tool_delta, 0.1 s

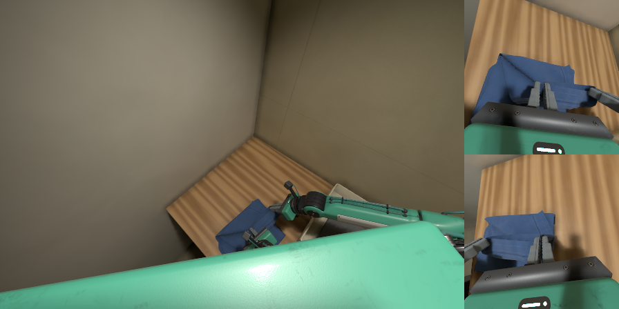R 185 763 295, -52 82 25, 60 14 78, 5. L 76 761 191, -23 75 61, 78 -23 58, 9. Base. Head -9 52. Camera 875, 0 79 62, 100 0 0

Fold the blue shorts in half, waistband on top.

R535499492501505500495 L537501495499502500496 B500500500 E501501
